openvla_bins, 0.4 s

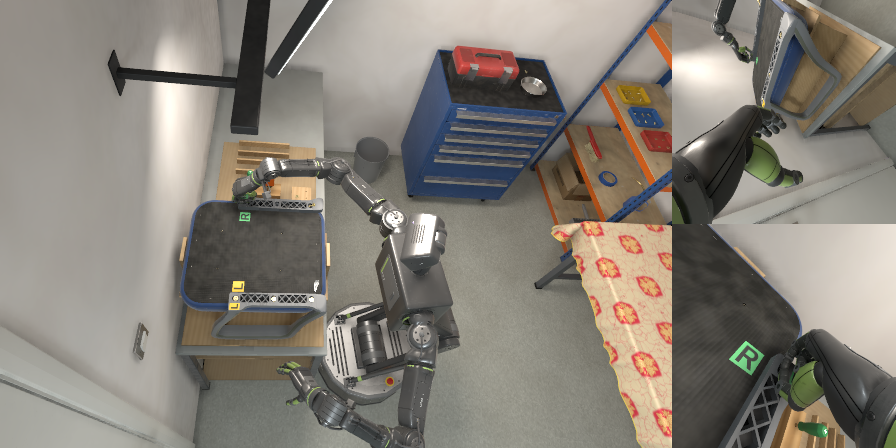R -367 -85 1702, -14 51 85, -98 4 -19, 0, tips 18 39 105, 20 50 107, 7 44 66, -10 41 59, -21 41 54. L -145 498 1308, -68 46 57, 14 84 -52, 73, tips 15 -3 125, 21 -91 126, 4 -91 125, -13 -91 122, -27 -92 108. Base. Camera 2486, 13 -52 -84

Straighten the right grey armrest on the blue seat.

130 129 128 128 128 128 0 128 128 128 128 128 128 128 128 128 128 128 128 128 128 128 128 128 128 128 128 128 194 128 128 128 128 128 128 128 128 128 128 128 128 128 128 128 128 128 128
